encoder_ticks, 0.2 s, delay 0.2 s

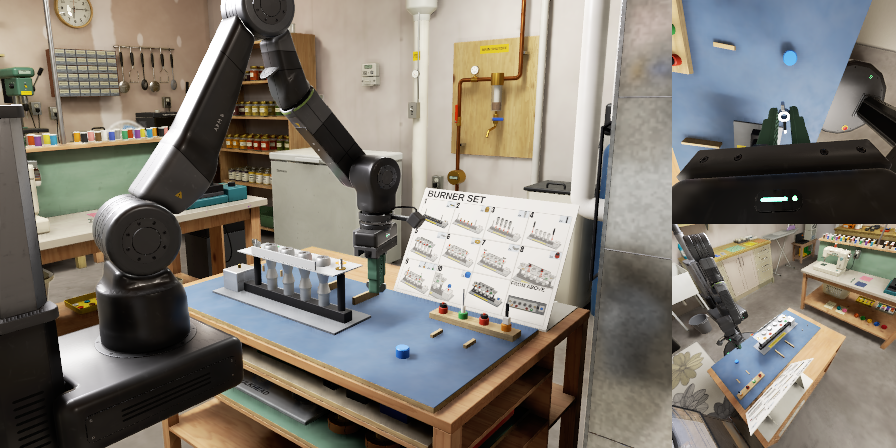R joints 13 40 98 0 42 61, 476 -167 147, 0 0 -100, -96 -27 0, 15. Torso joints 479. Base. Camera -365 -853 524, 71 67 -22, 68 -73 -2
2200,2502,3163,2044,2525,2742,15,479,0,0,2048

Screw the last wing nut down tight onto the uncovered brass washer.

2074,2455,3142,2047,2595,2560,9,479,0,0,2048
